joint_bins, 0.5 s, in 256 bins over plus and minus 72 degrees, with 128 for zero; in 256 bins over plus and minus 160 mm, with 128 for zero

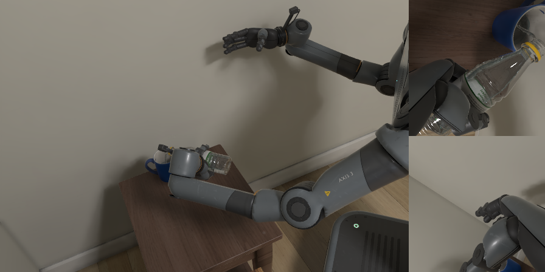R joints 5 21 9 102 -83 45 -153, 579 -172 384, 20 98 9, 98 -20 -1, 96, tips 17 -13 122, 29 106 124, 6 107 125, -18 107 121. L joints 38 25 -19 50 -104 77 -92, 641 73 117, 2 -98 -21, -6 -21 98, 26, tips 16 -22 123, 26 -69 124, 6 -61 125, -14 -67 121. Torso joints 513. Camera 204 855 987, 36 -66 -66, -92 -38 -13

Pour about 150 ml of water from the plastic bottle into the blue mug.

128 128 128 128 128 128 128 255 128 128 128 128 128 128 128 128 128 128 128 128 128 126 132 127 124 131 129 30 128 128 128 128 128 128 128 128 128 128 128 128 128
